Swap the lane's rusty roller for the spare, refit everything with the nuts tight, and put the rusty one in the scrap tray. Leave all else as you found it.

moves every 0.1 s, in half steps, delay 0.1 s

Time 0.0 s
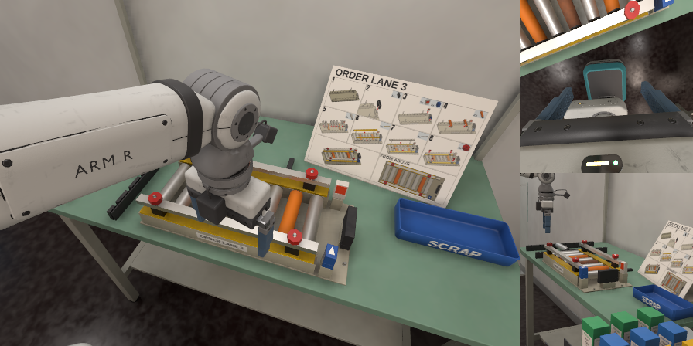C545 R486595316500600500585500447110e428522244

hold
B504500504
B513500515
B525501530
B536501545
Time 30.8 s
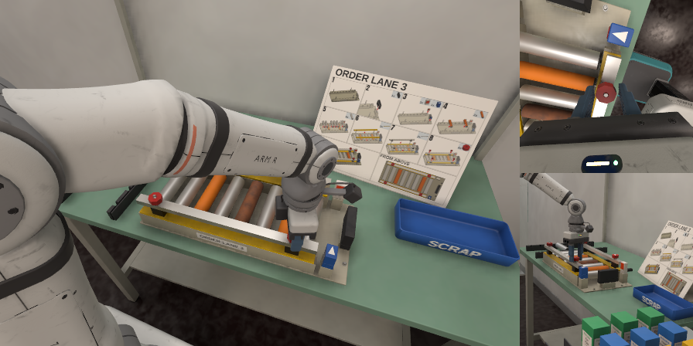C545 R516626333500600500493500400038e453523280

R500500500500606500500
R500500500500606500500
R500498500500600500500
R500498500500570500500
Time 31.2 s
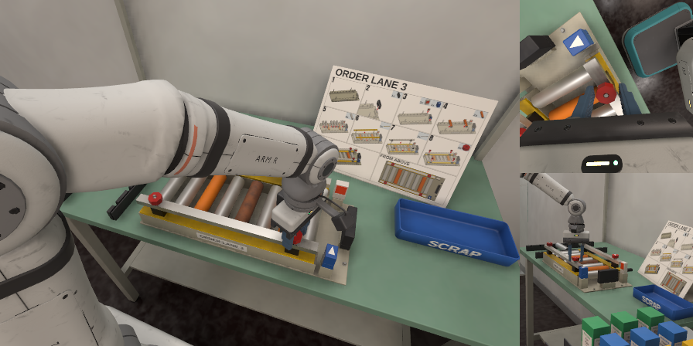C545 R516626333500600500425500434038e453523281

R500500500501536498461
R500500500500514500500
R500500500500504500500
hold
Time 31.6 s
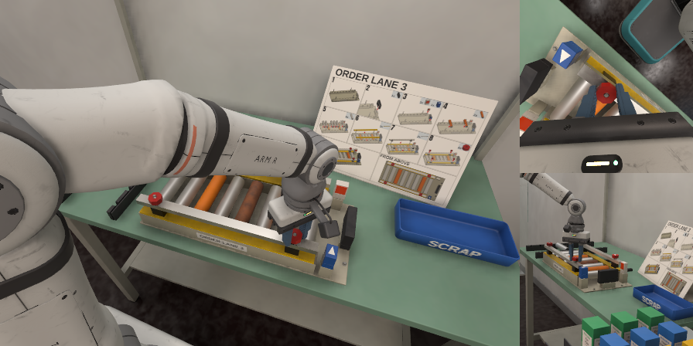C545 R516626333500600500411500455029e453523280

R500500500500500500500
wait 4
R500500500500458500500
R500500500500414500500
R500500500500396500500
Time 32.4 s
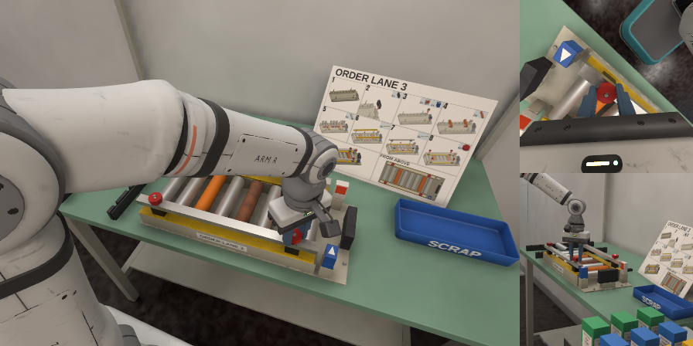C545 R516626333500600500416500446028e453523280

R500500500500396500500
R500500500500394500500
R500500500500394500500
R500500500500396500500
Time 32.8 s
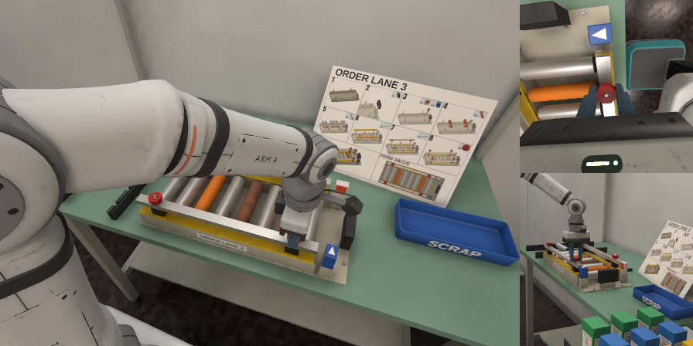C545 R516626333500600500477500403028e453523280

R500500500498396499500
R500500500498394499500
R498500499500394500500
R498500499500394500500
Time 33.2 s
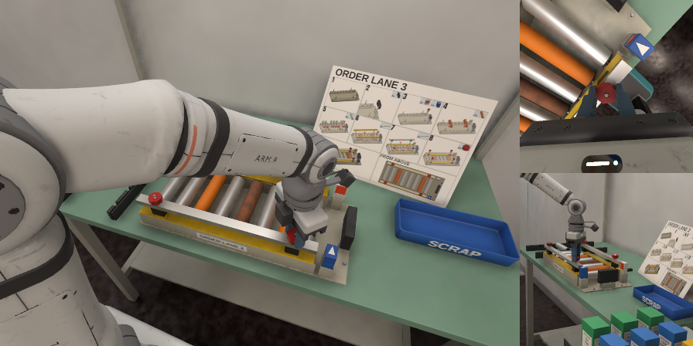C545 R516626333500600500552500414028e453523281

R499500497498394499500
R499500497498394499500
R501500498498396499500
R501500498500396500500
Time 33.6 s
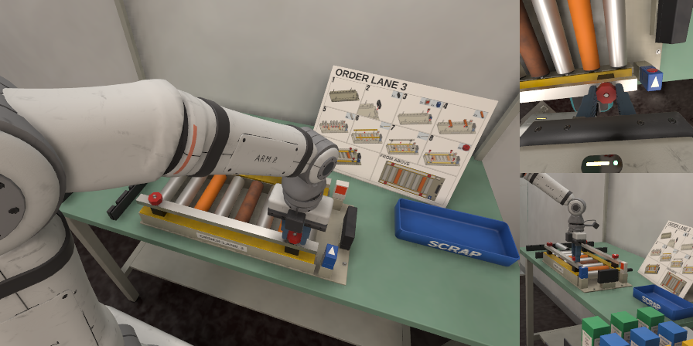C545 R516626333500600500599500484028e453523281

R501500498500394500500
R501500498498394499500
R501500498498394499500
R501500498500396500500
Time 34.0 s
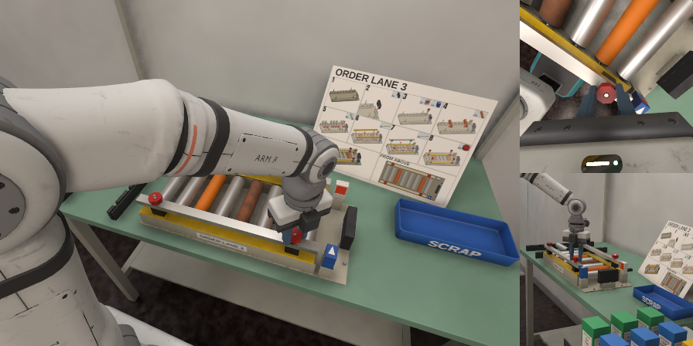C545 R516626333500600500587500549028e453523281

R501500498500396500500
R501500498500394500500
R501500498500394500500
R501500498501394498500
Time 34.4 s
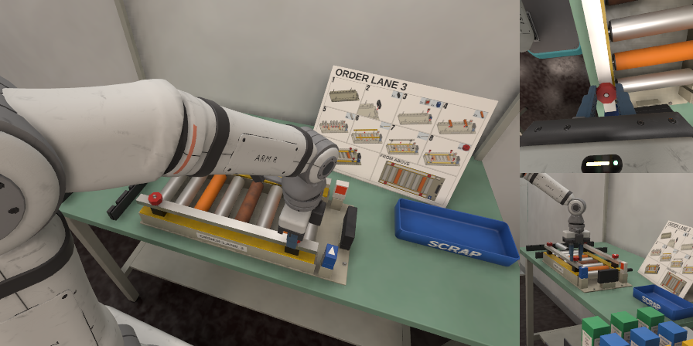C545 R516626333500600500528500596028e453523281

R501500498500400500500
R501500498500430500500
R502498501500464500500
R502494501501486498500
